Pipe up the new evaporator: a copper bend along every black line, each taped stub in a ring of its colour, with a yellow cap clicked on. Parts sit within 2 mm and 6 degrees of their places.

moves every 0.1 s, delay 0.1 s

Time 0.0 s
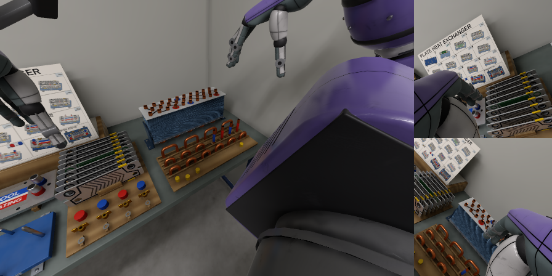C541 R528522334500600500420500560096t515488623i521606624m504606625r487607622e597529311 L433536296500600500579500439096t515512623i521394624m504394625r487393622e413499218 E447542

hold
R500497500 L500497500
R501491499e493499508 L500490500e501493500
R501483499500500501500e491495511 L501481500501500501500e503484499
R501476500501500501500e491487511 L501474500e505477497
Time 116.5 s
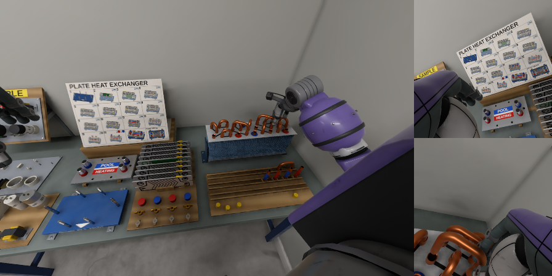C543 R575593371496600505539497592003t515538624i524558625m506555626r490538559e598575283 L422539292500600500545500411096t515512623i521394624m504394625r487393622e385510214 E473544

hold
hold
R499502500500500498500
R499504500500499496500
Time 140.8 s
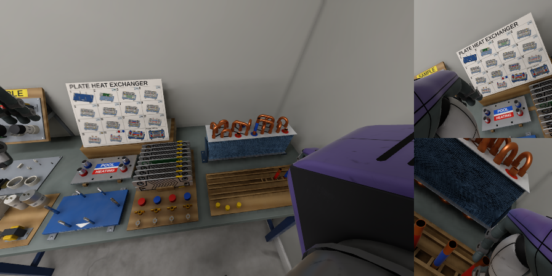C543 R606625338500600500488500599004t515538624i524557625m506556625r490541563e604581240 L422539292500600500545500411096t515512623i521394624m504394625r487393622e385510214 E473544

R498453506i498493498
R496451514t501511497r500500497
R493455522500500501500t501512496i498493497m500494497
R490459531r500501497
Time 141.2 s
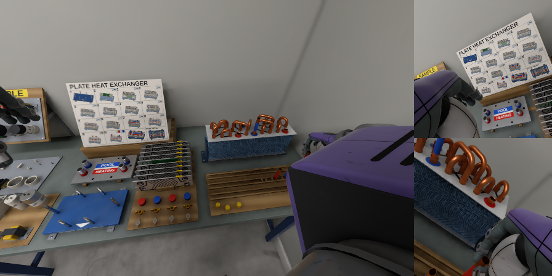C543 R604605343500600500488499599004t515538624i523557625m506556625r490541559e610575247 L422539292500600500545500411096t515512623i521394624m504394625r487393622e385510215 E473544

R488464536
R486468540501500500500r500501498
R486471541
R486474540
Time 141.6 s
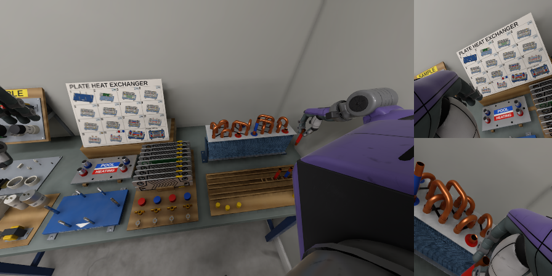C543 R598591360499600501488499599003t515538624i523557625m506556625r490542556e613565266 L422539292500600500545500411096t515512623i521394624m504394625r487393622e385510214 E473544

R487477537r500501499e503468536
R491487528
R494496518
R497500508
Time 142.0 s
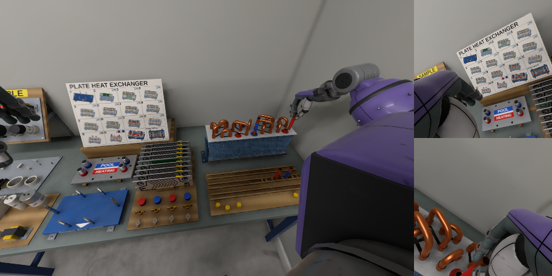C544 R594585372500600501488499599003t515538624i523557625m506556625r490543555e614554277 L422539292500600500545500411096t515512623i521394624m504394625r487393622e385510214 E473544

hold
R500501500501500500500
hold
hold
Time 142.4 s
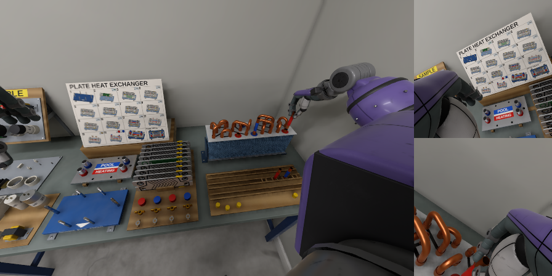C543 R593585373500600502488498599003t515538624i523557625m506556625r490543555e614554278 L422539292500600500545500411096t515512623i521394624m504394625r487393622e385510215 E473544

R500502500502499500500
R500504500
R500505500502500500500
R500504500
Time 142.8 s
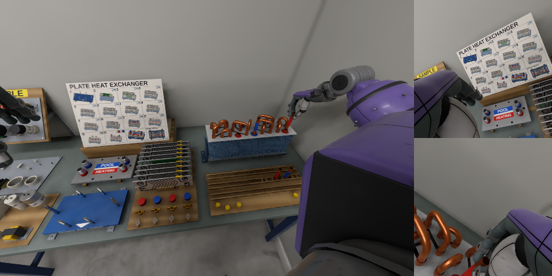C543 R593586373500600504487496599003t515538624i523557625m506556625r490543555e613556277 L422539292500600500545500411096t515512623i521394624m504394625r487393622e385510215 E473544

R499505500
R500505500
R500505500
R500505500
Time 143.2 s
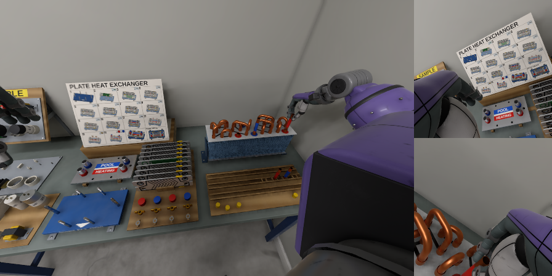C543 R593588373500600505487495599003t515538624i523557625m506556625r490543555e613557276 L422539292500600500545500411096t515512623i521394624m504394625r487393622e385510214 E473544

R500504500
R500502500
R500501500
hold
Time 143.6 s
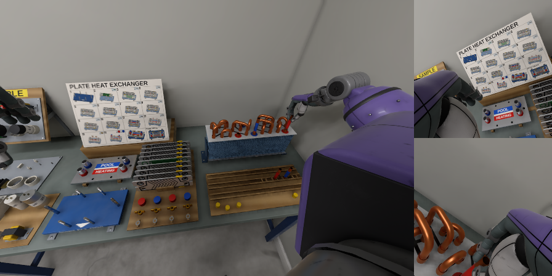C543 R593590373500600505487495599005t515537624i523558626m506556625r490543555e613558276 L422539292500600500545500411096t515512623i521394624m504394625r487393622e385510215 E473544

hold
Rt500506498i499496499m500497499
Rt500501500i500500501m500499500
Rt500499500i500501500m500501500
Rt500498500i500502500m500502500
Ri500502499m500503499
Rt500498500i500503500m500503500
Rt500493500i500507500m500508500r500499504
Rt500493500i500506500r500499505
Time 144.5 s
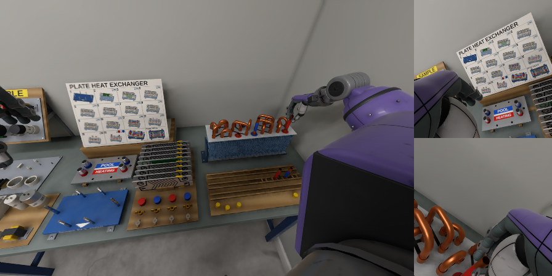C543 R593590373500600505487495599011t515534624i523561625m506560625r490543556e613558276 L422539292500600500545500411096t515512623i521394624m504394625r487393622e385510214 E473544

Rr500499506
Rt500497500r500499505
Rr500499505
Rr500499504
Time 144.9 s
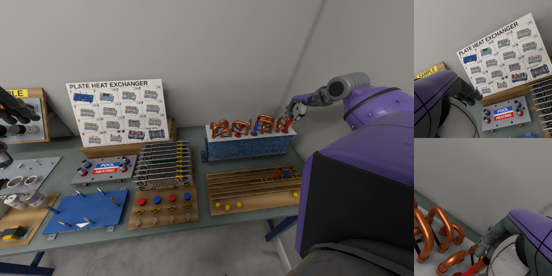C543 R593590373500600505487495599023t515528624i523566625m506566625r490541563e613558276 L422539292500600500545500411096t515512623i521394624m504394625r487393622e385510214 E473544

R500494499
R500483496
R500482485499500500500
R501491468
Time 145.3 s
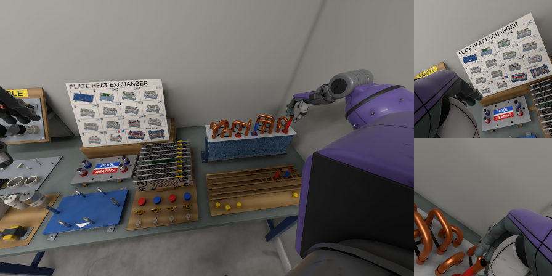C544 R593585372500600505487495599024t515527624i523566625m506566625r490540566e613558274 L422539292500600500545500411096t515512623i521394624m504394625r487393622e385510214 E473544

R502507458499500500500
R501523458498500500500
R500534463
R499540466498500500500
